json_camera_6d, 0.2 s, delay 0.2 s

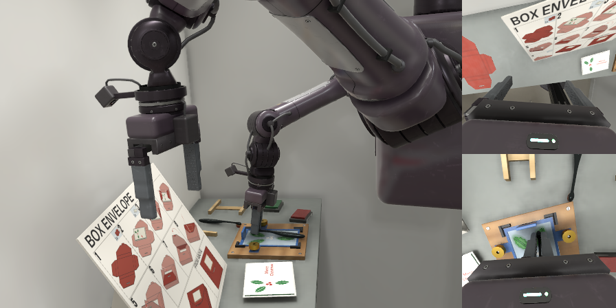R 66 198 1228, -8 95 29, 35 -24 90, 9. L -83 58 655, 8 97 23, 43 -24 87, 110. Base. Camera 511, -8 -97 -23
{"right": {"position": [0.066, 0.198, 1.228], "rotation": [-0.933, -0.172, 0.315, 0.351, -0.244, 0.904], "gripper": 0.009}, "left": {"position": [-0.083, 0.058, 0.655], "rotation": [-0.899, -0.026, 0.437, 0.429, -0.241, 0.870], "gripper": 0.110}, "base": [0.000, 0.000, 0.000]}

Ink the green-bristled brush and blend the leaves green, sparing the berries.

{"right": {"position": [0.064, 0.199, 1.236], "rotation": [-0.934, -0.169, 0.316, 0.351, -0.244, 0.904], "gripper": 0.000}, "left": {"position": [-0.083, 0.058, 0.655], "rotation": [-0.899, -0.025, 0.437, 0.429, -0.241, 0.870], "gripper": 0.110}, "base": [0.000, 0.000, 0.000]}
